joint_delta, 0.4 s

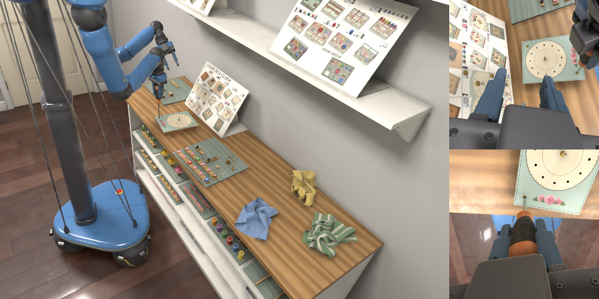R joints -51 13 93 0 -105 21, 357 123 989, 1 1 -100, 50 -87 -1, 30. L joints 25 2 116 50 -112 -101, 454 215 1107, 26 -66 -70, -93 1 -36, 46. Torso joints 840. Base. Camera 117 -1449 1862, 31 73 -61, 94 -32 10

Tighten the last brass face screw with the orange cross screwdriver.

R514512536504450487470 L500500501500500501500 B500500500
